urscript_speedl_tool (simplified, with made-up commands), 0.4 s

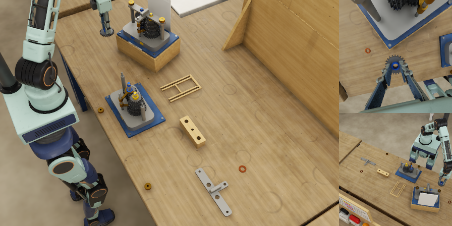R -304 1120 1311, -1 100 0, 51 0 -86, 26. Base. Camera 1301, 0 81 58, 100 0 0

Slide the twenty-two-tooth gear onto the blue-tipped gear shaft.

speedl(in_tool([-0.034, 0.232, -0.032, -0.01, 0.00, -0.06]), a=5)
rq_move(254)
set_base([0.000, 0.000, 0.000])
